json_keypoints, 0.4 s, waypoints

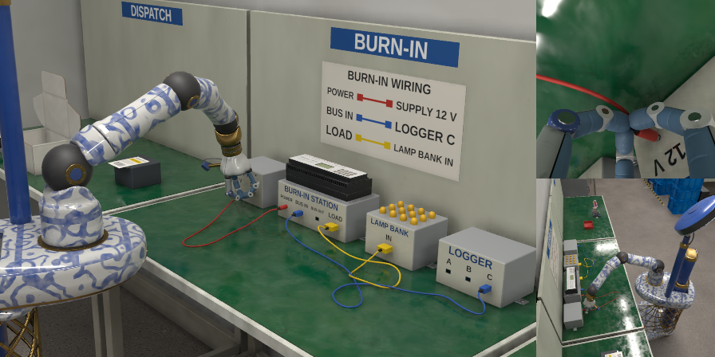R 558 380 836, 20 6 -98, 82 54 20, 0, tips 0 -3 133, 9 7 134, -8 4 131. Base. Camera 52 -1680 1572, 26 92 -30, 96 -27 0
{"arm": {"points": [534.3, 372.3, 953.0, 549.7, 374.1, 833.6, 566.0, 384.9, 837.5], "thumb": [0.0, -3.3, 133.1], "index": [8.9, 6.9, 133.5], "middle": [-8.5, 3.8, 131.3]}, "base": [0.0, 0.0, 0.000]}

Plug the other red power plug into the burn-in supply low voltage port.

{"arm": {"points": [539.7, 373.2, 952.3, 553.0, 373.9, 832.5, 571.8, 386.6, 836.8], "thumb": [0.0, 10.7, 121.1], "index": [-9.1, -5.1, 116.5], "middle": [6.5, -4.2, 118.3]}, "base": [0.0, -0.3, 0.000]}
